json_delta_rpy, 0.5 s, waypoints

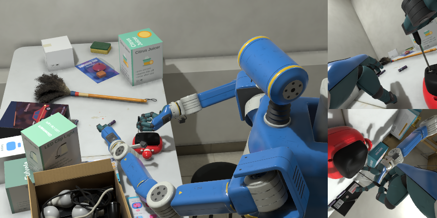R 528 -307 134, 97 -18 -16, 18 98 -2, 0, tips 17 37 106, 19 54 108, 7 44 63. L 634 -289 50, 21 -62 -76, -65 49 -58, 85, tips 15 3 124, 21 -97 125, 4 -97 125. Base. Camera 262 1217 1363, 8 -79 -60, -99 -11 0

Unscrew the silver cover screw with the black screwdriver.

{"right": {"position": {"x": -0.2, "y": -0.1, "z": -3.0}, "rotation": {"roll": 0.1, "pitch": 0.2, "yaw": 21.9}, "thumb": {"thumb_x": 2.8, "thumb_y": 14.1, "thumb_z": -7.6}, "index": {"index_x": 3.2, "index_y": -14.1, "index_z": -11.2}, "middle": {"middle_x": 0.0, "middle_y": 0.0, "middle_z": -0.1}}, "left": {"position": {"x": 0.6, "y": 0.0, "z": -0.5}, "rotation": {"roll": 0.0, "pitch": 0.1, "yaw": 0.0}, "thumb": {"thumb_x": 0.2, "thumb_y": -0.2, "thumb_z": -0.4}, "index": {"index_x": 0.0, "index_y": -0.2, "index_z": 0.0}, "middle": {"middle_x": 0.0, "middle_y": -0.2, "middle_z": 0.0}}, "base": {"forward": -0.1, "left": -0.1, "turn_left": 0.0}}
